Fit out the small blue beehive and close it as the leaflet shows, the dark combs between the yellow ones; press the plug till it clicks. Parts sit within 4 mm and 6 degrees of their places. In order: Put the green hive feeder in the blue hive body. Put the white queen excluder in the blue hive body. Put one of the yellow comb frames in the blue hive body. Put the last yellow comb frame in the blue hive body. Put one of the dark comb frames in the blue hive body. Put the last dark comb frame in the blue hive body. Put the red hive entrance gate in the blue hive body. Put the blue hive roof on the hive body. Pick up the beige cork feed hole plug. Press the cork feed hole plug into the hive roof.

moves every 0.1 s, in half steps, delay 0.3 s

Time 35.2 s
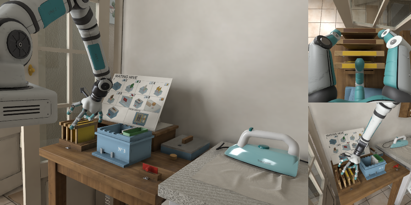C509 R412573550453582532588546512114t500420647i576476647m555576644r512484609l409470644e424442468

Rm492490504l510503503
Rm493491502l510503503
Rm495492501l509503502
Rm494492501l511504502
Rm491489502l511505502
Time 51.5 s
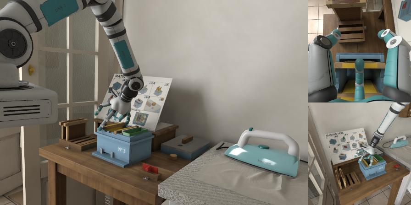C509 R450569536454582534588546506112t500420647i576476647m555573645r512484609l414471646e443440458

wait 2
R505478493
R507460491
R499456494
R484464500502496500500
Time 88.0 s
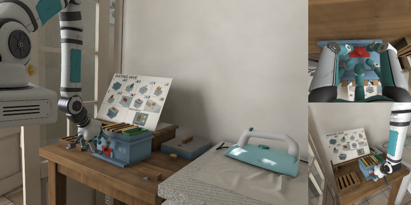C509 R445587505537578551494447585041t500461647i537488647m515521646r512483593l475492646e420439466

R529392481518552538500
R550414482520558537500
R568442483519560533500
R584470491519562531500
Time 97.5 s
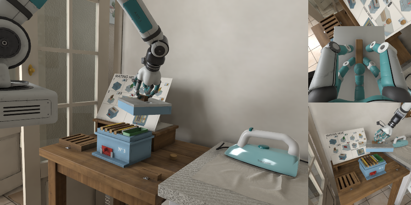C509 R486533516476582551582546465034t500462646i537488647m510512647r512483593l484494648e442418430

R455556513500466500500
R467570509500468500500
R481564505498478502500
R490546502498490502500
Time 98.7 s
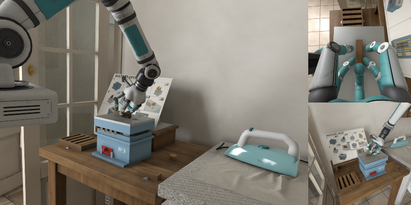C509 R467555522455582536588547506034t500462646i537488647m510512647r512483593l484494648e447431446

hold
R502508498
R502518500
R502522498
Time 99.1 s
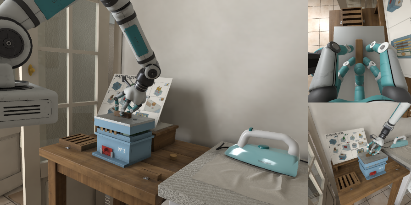C509 R467555523455582536588547506034t500462646i537488647m510512647r512483593l484494648e448431446

R500522498
R499522496
R499518496
R501510496
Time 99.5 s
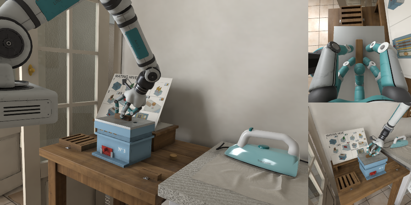C509 R467558523455582536588547506034t500462646i537488647m510512647r512483593l484494648e449434447

hold
R500496498
hold
hold
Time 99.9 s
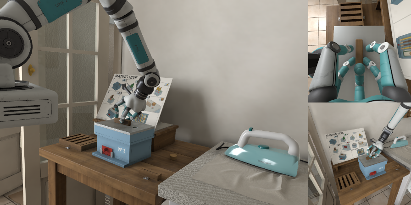C509 R467563523455582536588547506034t500462646i537488647m510512647r512483593l484494648e450436449

hold
Rm505506500l492498500
hold
Rm505506500l493497500
R499500496500500502500m504507500l494498500
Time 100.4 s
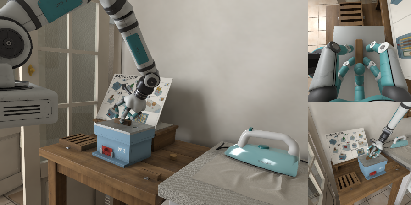C509 R467563523455582536588547506034t500462646i537488647m510512648r512483593l484494648e450436449

Rl497499500
Rl499500499
hold
hold
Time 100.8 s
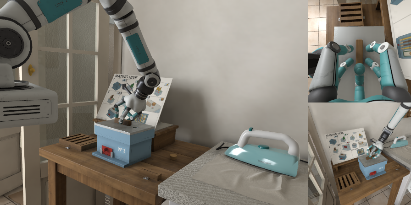C509 R467563523454581536588547506040t500462646i537488647m515519647r512483593l476491648e451436449

hold
R505478493t500504500i497501500m503504500r482525543l494499500
R511458490t500505500i495501500r469543553
R514446488502502498500t500505500
R520448485500502498500t500503500i495502500
R542460485495506495500t500502500i497501500
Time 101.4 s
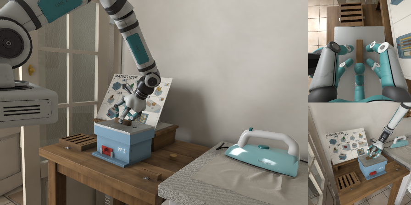C509 R468562523454581536588547505040t500462646i537488646m516522647r511485603l475491647e450436448

R569476487493512491500
R586488491488516488500
R595496489482522487500
R594502490480526489500
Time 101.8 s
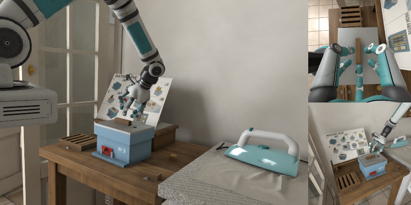C509 R474551520457583536589545503047t500467646i531490647m519525647r482524646l470490647e449430443

R588506491480528489500
R582514491482530491500
R576520494484530490500
R570534493482530491500
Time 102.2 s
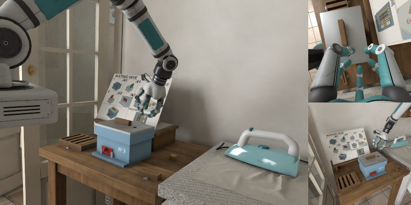C509 R495551518470590531592536483048t500468646i530490646m519526647r481526646l470490647e453433443

R564546494482532491500
R556560493482530491500
R546572495480528491500
R534586497480526489500
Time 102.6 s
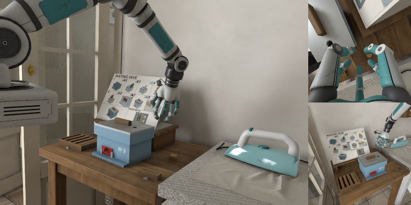C509 R512556517482596523587526458048t500468646i530490646m519526647r481526646l470490647e459441445

R524596498480522489500
R514596500482516489500
R506592499486510490500
R502572498491506493500
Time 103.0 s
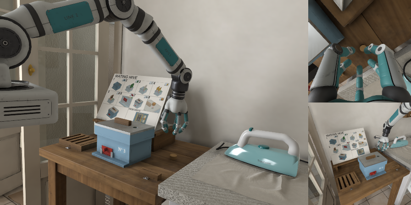C509 R523573516493599511576513437048t500468646i530490646m519526647r481526646l470490647e464455451

R499550496
R500524498
hold
hold
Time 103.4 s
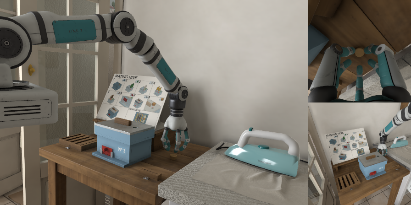C509 R526593516500600500571500429048t500468646i530490646m519526647r481526646l470490647e466471457

hold
hold
hold
hold
R497506496
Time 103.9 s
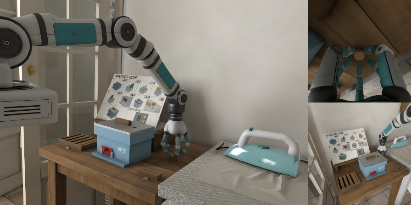C509 R526596516500600500571500429048t500468646i530490646m519526647r481526646l470490647e466474458

R497516496
R500518498
R500512498
R499506496
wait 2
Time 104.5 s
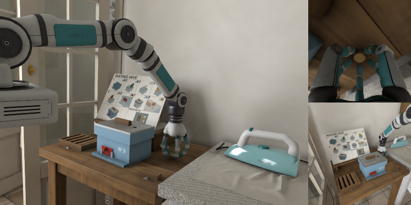C509 R526599516500600500571500429048t500468646i530490646m519526647r481526646l470490647e467476458

hold
Rt500503500i497501500m497496499r502498500l504501499
Rt500505500i496502500m496495499r502497500l505501499
Ri496502500r502497500l505501500
Rt500505500i495502500m497496500r502496500l504501500
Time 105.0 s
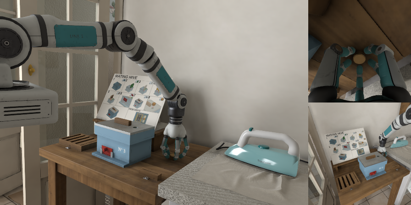C509 R526600516500600500571500429048t500468646i530490646m519526647r481526646l470490647e467477458

Rt500505500i495501500m497497500r502497500l504501500
Rt500505500i495501500m497497500r503497500l504502500
Rt500505500i495501500m497496500r503497500l504502500
Rt500499500i495502500m501500500r503496500l504502500
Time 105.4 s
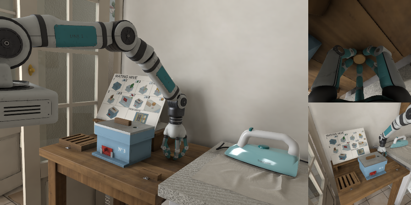C509 R526600516500600500571500429036t500474647i525492647m515520646r484522646l475492646e467477458

Rt500499500i499500500m501500500r501498500l500499500
Rt500509496i489504494m493489494r506491495l511503494
Rt500518491i478507486m486480487r512483487l522507487
Rt500522487i471510480m482475481r517476481l529510481
Rt500521488l528509482
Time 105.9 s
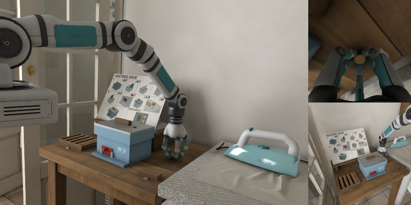C509 R526600516500600500571500429032t500476647i522493648m514520647r486520647l477493647e467477458

Rr516478483
Ri473509482
hold
hold
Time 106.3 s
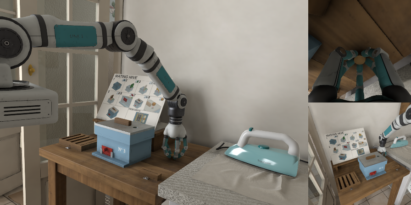C509 R526600516500600500571500429028t500479646i520493646m513518646r487518645l479494646e467477458

R500490498
R500480498
R498472498
R497466496
R499464496
R500466498
R500480498
